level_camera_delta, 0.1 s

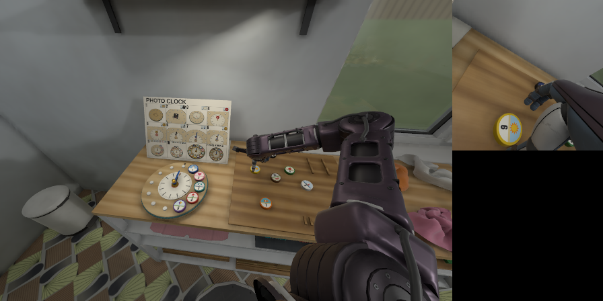R 137 502 461, 0 100 0, 51 0 86, 63, tips 13 1 104, 20 77 105, 6 77 105, -8 33 55, -18 33 50. Base. Camera 557, 0 67 74, 100 0 0

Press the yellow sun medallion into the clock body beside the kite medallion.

R500500500500500499501t500500500i500500500m500500500r500500500l500500500 B500500500
